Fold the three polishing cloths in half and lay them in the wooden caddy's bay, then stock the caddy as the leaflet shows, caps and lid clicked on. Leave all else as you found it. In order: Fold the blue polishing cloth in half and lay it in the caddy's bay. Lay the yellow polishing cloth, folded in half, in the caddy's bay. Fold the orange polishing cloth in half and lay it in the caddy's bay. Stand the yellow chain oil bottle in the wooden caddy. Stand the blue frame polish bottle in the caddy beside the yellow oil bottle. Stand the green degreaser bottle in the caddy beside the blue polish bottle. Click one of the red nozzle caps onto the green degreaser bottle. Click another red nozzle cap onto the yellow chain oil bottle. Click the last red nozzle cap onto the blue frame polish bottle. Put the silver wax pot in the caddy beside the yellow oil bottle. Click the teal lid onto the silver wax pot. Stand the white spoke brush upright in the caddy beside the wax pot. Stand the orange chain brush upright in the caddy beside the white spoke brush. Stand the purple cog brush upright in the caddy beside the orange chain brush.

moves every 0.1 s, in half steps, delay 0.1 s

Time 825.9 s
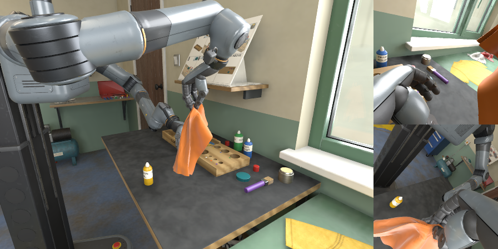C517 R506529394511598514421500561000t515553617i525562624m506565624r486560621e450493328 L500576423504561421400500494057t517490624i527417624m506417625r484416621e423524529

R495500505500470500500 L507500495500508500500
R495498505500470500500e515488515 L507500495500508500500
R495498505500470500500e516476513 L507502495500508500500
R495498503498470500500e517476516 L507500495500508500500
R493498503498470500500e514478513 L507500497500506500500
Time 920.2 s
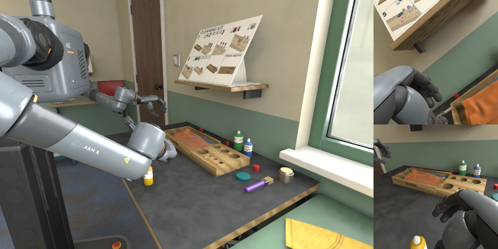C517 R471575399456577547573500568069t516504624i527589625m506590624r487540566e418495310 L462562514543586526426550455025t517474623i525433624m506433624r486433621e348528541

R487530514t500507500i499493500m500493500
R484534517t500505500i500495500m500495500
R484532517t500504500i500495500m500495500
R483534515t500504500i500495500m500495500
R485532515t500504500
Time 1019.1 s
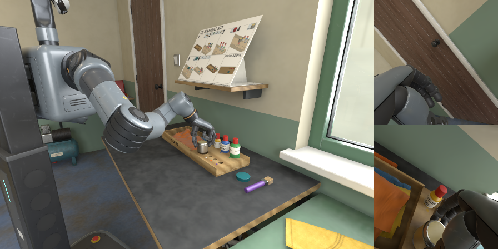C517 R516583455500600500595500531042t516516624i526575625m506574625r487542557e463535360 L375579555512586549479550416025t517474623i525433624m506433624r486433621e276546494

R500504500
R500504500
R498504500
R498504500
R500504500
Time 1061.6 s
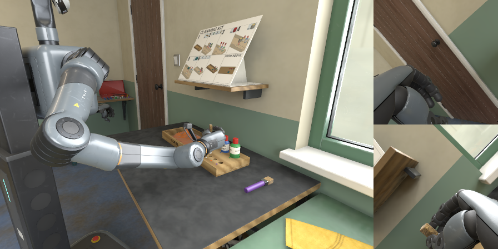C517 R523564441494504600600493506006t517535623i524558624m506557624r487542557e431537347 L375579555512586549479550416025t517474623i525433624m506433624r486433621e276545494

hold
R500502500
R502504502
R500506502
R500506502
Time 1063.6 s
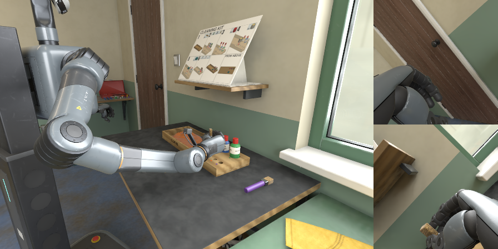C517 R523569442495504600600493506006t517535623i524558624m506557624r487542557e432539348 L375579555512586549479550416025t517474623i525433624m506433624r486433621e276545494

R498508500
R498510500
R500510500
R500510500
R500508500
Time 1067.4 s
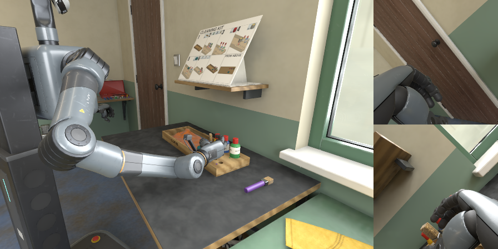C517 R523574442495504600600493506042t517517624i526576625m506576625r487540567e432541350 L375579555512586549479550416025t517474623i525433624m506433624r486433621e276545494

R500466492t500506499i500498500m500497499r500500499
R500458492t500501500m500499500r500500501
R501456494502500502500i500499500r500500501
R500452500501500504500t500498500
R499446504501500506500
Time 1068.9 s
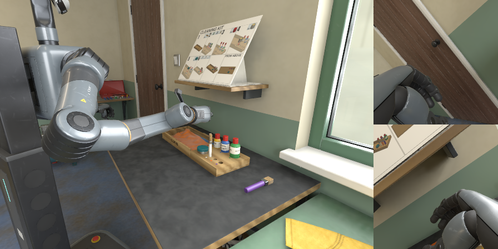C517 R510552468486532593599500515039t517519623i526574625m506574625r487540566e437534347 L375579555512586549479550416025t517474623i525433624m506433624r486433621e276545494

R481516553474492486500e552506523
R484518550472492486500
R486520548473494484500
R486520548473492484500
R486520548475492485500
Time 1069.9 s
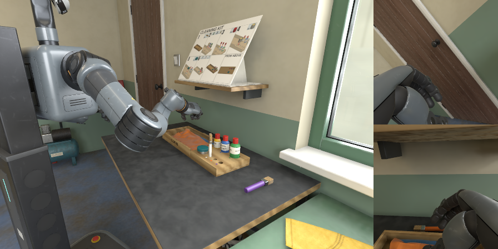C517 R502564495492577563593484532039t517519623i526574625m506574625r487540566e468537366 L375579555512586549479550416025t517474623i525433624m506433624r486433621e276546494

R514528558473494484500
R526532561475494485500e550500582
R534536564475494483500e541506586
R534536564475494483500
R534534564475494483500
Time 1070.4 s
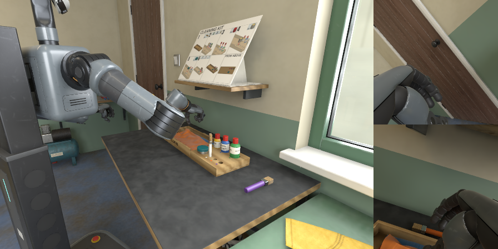C517 R508572509501590544589480541039t517519623i526574625m506574625r487540566e482538387 L375579556512586549479550416025t517474623i525433624m506433624r486433621e276545494

R534534562477494485500
R534532554479494492500
R534530544482494496500
R533528536484494501500
R532526531485496503500
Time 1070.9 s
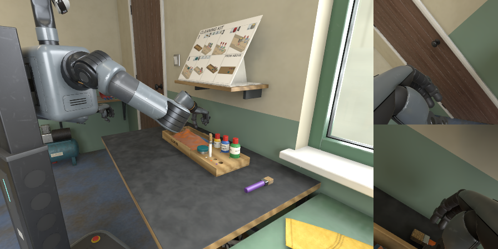C517 R519582525508597522584481551039t517519623i526574625m506574625r487540566e487540409 L375579556512586549479550416025t517474623i525433624m506433624r486433621e276545494

R528524524485496503500
R519526518485498505500
R514528513482500507500e502490539
R511526508485500505500
R507514504491500502500
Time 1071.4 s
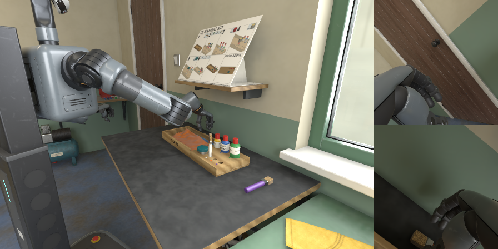C517 R525590529503600506583494555039t517519623i526574625m506574625r487540566e488539422 L375579556512586549479550416025t517474623i525433624m506433624r486433621e276545494

R502506500
hold
hold
R498508500498500502500t500502500i500498500m500498500
R496518499495500505500t500504500m500497499
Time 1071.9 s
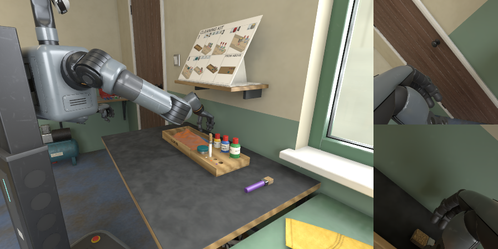C517 R526592530502600503583496555039t517519623i526574625m506574625r487540566e488538425 L375579555512586549479550416025t517474623i525433624m506433624r486433621e276545494

R496522501495502505500t500501500m500498500
R496518501495502505500t500505499i500497499m500497499
R498510500t499500500i500499500m500500501
Rt500499500m500501500
Rm500501500
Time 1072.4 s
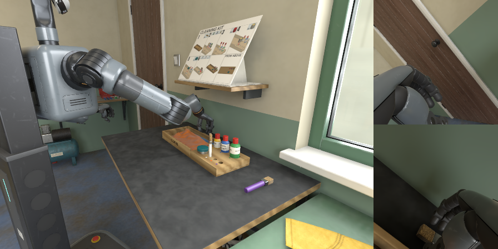C517 R525596530498600499584502554033t517522623i526571624m506572625r487540566e487539427 L375579556512586549479550416025t517474623i525433624m506433624r486433621e276545494

Ri500501500
R500502500
R500504500
R500506500
R500506500
R500506500
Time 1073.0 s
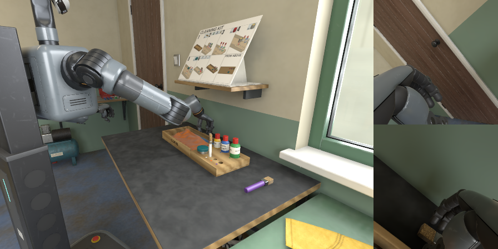C517 R525597530498600499584502554035t517521623i526572624m506572624r487540566e487540427 L375579556512586549479550416025t517474623i525433624m506433624r486433621e276545494

R500504500
R500504500
R500504500
R500504500
hold
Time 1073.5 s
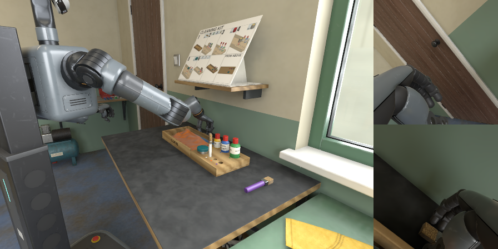C517 R525598530498600499584502554035t517521623i526572624m506572624r487540566e486540428 L375579556512586549479550416025t517474623i525433624m506433624r486433621e276545494

R500502500
hold
R500500500
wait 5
Rm500499500
Rt500504500i500496500m500495500
hold
Ri500496500m500495500
Rt500503500i500496500m500495500
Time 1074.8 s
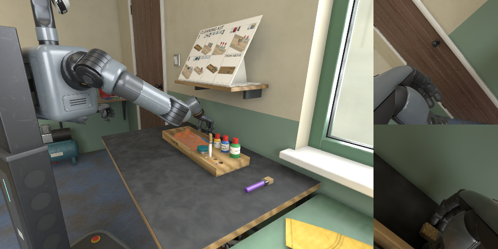C517 R525598530498600500584502554029t517524623i526570625m506568624r487540566e486540428 L375579556512586549479550416025t517474623i525433624m506433624r486433621e276545494

Rt500503500i500496500m500495500
Ri500495500m500495500
Rt500503500i500495500m500495500
Rt500499500i500495500m500501500
Ri500495500m500501500
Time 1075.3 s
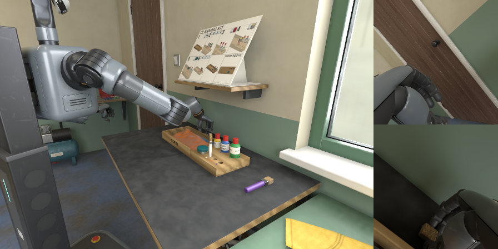C517 R525598530498600500584502554020t517527623i525564625m506562625r487540566e486540428 L375579556512586549479550416025t517474623i525433624m506433624r486433621e276545494

Rt500501500i500499500m500499500
Rt501510498i500497499m500494498r500500499
Rt501518495i500493497m500491496r500500497
Rt502521493i499490496m500490495
Rt502520494m500490496r500500497
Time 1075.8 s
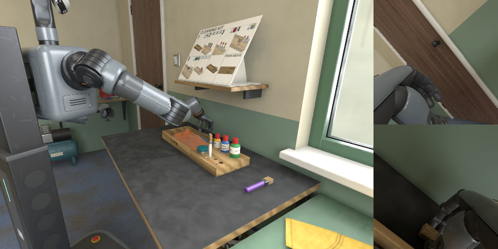C517 R525598530498600500584502554017t517528623i525561625m506561624r487540565e486540428 L375579556512586549479550416025t517474623i525433624m506433624r486433621e276545494

R500498500r500500497
Rr500500497
Rr500500497
hold
Rr500501497
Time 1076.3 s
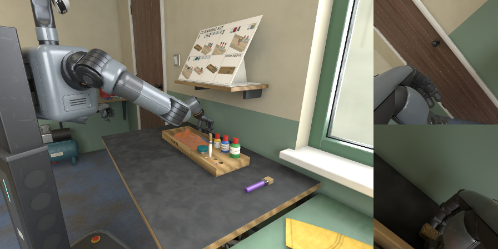C517 R525598530498600499584502554016t517529623i525561624m506561624r487540560e486540428 L375579556512586549479550416025t517474623i525433624m506433624r486433621e276545494

hold
hold
R500498500r500501499
R500494500
R500490500
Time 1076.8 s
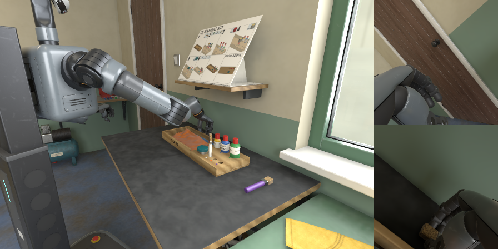C517 R525598530498600499584502554016t517529623i525561624m506561624r487542557e486540428 L375579556512586549479550416025t517474623i525433624m506433624r486433621e276545494

R500486500
R498482498500500498500
R498480498503500496500
R498478498505500495500
R498476498505498495500
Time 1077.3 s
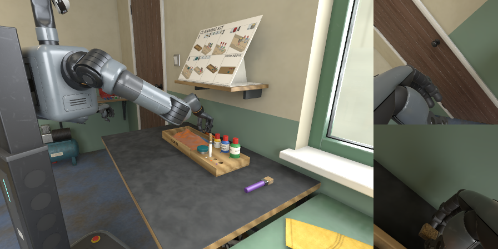C517 R525594530500600501584499554016t517529623i525561624m506561624r487542557e487539426 L375579556512586549479550416025t517474623i525433624m506433624r486433621e276545494

R498484498503498496500
hold
hold
R498486498509500498500
R495474493516500493500
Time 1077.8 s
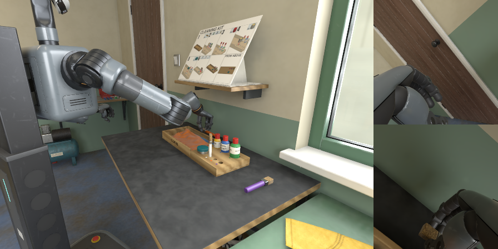C517 R525591529502600504583496555016t517529623i525561624m506561624r487542557e488539424 L375579556512586549479550416025t517474623i525433624m506433624r486433621e276545494

R489470485518500492500
R483472484518502493500
R478474479513504495500
R470476475513504495500
R468476469513504495500e498498453
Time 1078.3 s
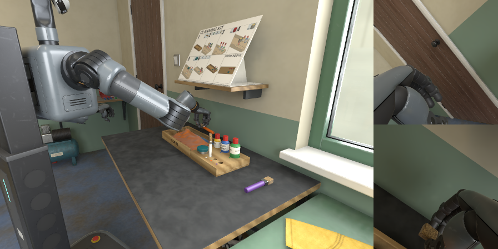C517 R520583526510598519584482552016t517529623i525561624m506561624r487542557e487540414 L375579556512586549479550416025t517474623i525433624m506433624r486433621e276545494

R469474465513504497500
R470470459515504505500
R471468453516506512500
R472466449518506514500
R470466447518504514500
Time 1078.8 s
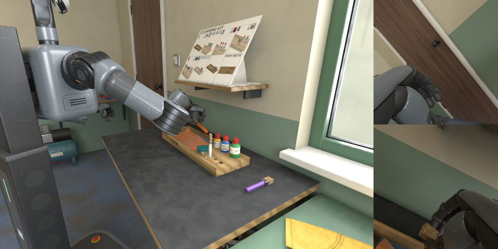C517 R512574515508594533587477544016t517529623i525561624m506561624r487542557e486539399 L375579556512586549479550416025t517474623i525433624m506433624r486433621e276545494

R470466447518504514500e488476430
R472466447517506516500e486472432
R474466448517506516500
R476466450519504514500
R485468452521504515500
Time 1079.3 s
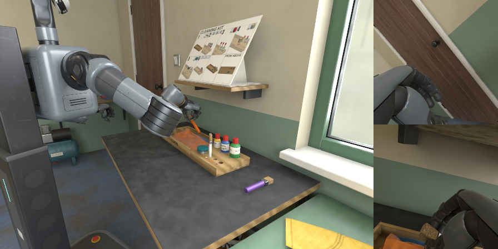C517 R503565501498587549591482537016t517529623i525561624m506561624r487542557e481533379 L375579556512586549479550416025t517474623i525433624m506433624r486433621e276545494

R496468452523504515500
R504470454525506515500
R507470457525506515500
R509468457525504515500e444500447
R509470457525504515500e442500453
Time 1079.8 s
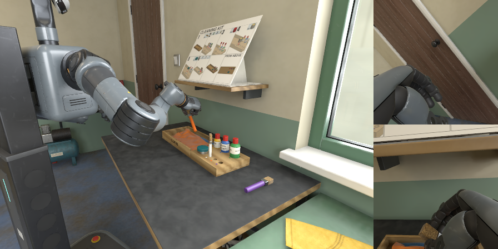C517 R502555489488572568595488529016t517529623i525561624m506561624r487542557e467532362 L375579555512586549479550416025t517474623i525433624m506433624r486433621e276545494

R507470457528506514500e439502459
R507470457528506514500e440502463
R507470458525504515500e445498468
R507470458525504515500e447494471
R507470457526504514500e448490473
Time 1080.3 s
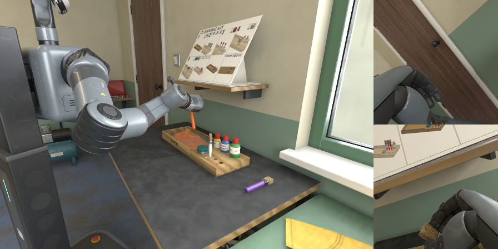C517 R504546478483550585597495523016t517529623i525561624m506561624r487542557e451531351 L375579555512586549479550416025t517474623i525433624m506433624r486433621e276545494

R509472455526506514500e450486475
R519478447524508511500
R531484437525508507500
R539490430523508505500
R544492427522510503500
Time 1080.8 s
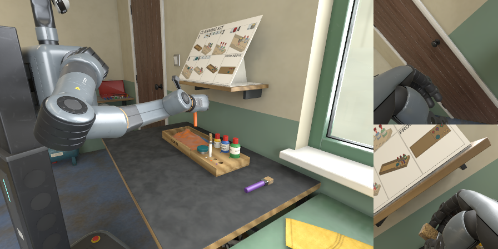C517 R508539465484529594599500517016t517529623i525561624m506561624r487542557e438526344 L375579556512586549479550416025t517474623i525433624m506433624r486433621e276545494

R544492427522510503500
R544494427522510503500
R541498429522510503500
R541502433520508502500
R537512442515504499500
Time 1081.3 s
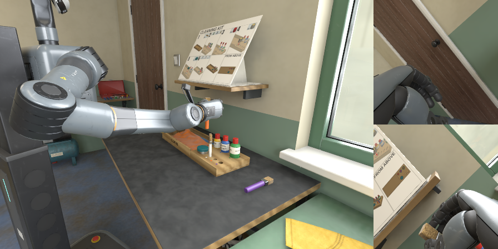C517 R521537443493506600600500507016t517529623i525561624m506561624r487542557e431519340 L375579555512586549479550416025t517474623i525433624m506433624r486433621e276545494

R532522454507502495500e510502502
R525534468505502497500e507524508
R516546483502500498500e509526508
R508554493502500498500
R502558502
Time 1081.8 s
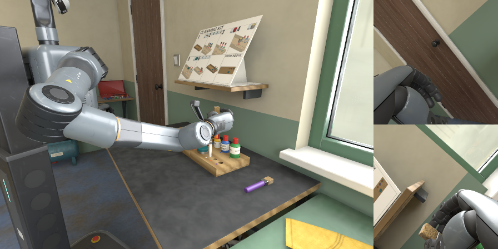C517 R528545433494501600600497506016t517529623i525561624m506561624r487542557e433520341 L375579555512586549479550416025t517474623i525433624m506433624r486433621e276545494

R499558506
R499556506
R499546504
R500536502
R500532500
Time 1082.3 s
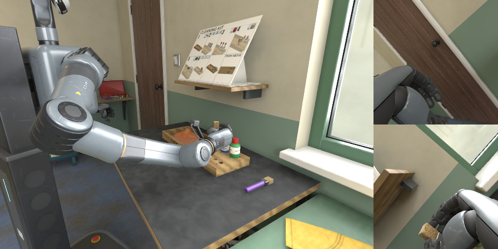C517 R528559434495500600600496505016t517529623i525561624m506561624r487542557e435528344 L375579555512586549479550416025t517474623i525433624m506433624r486433621e276545494

R500528502
R500516502
hold
hold
R500502498
R501506496
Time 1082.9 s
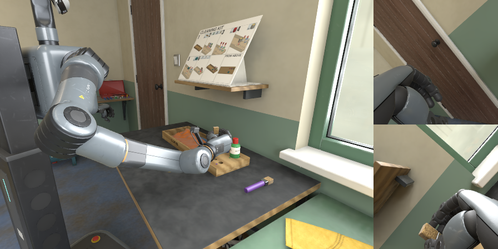C517 R528564435495500600600497505016t517529623i525561624m506561624r487542557e436531345 L375579555512586549479550416025t517474623i525433624m506433624r486433621e276545494

R501508496
R500506498
R500504500
R500504500
hold
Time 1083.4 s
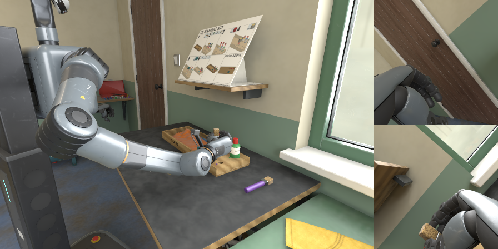C517 R528566434495500600600497505016t517529623i525561624m506561624r487542557e437531345 L375579555512586549479550416025t517474623i525433624m506433624r486433621e276545494

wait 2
R498502500
hold
R500504500
R500504500
R500504500
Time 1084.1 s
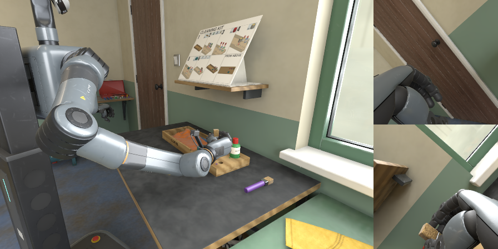C517 R528567434495500600600497505016t517529623i525561624m506561624r487542557e437532346 L375579555512586549479550416025t517474623i525433624m506433624r486433621e276545494

R500504500
R500504500
hold
R500504500
R500504500
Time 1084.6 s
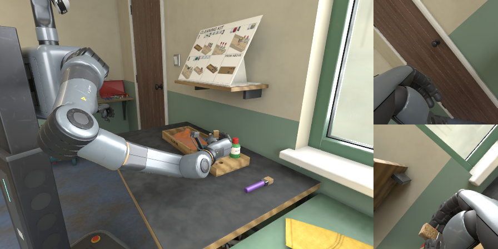C517 R528568434495500600600497505016t517529623i525561624m506561624r487542557e437532346 L375579555512586549479550416025t517474623i525433624m506433624r486433621e276545494

R500504500
R500506500
R500508500
R500508500
R500508500
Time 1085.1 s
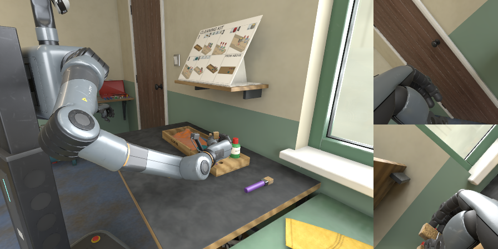C517 R528570434495500600600497505016t517529623i525561624m506561624r487542557e437533346 L375579555512586549479550416025t517474623i525433624m506433624r486433621e276545494

R500508500
R500508500
R500510500
R498508500
R498506500
